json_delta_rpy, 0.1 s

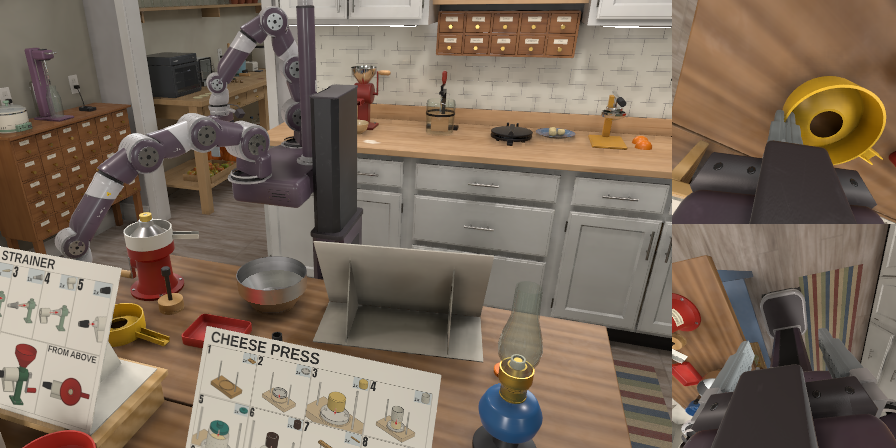R 283 -36 1102, 0 0 -100, 0 -100 0, 94. L 309 638 824, 0 -1 -100, -91 -41 1, 3. Base. Camera -669 1498 1588, 30 -86 -40, -95 -33 -1

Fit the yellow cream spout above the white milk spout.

{"left": {"position": {"x": 0.1, "y": 0.1, "z": 7.9}, "grip": 0.00}}
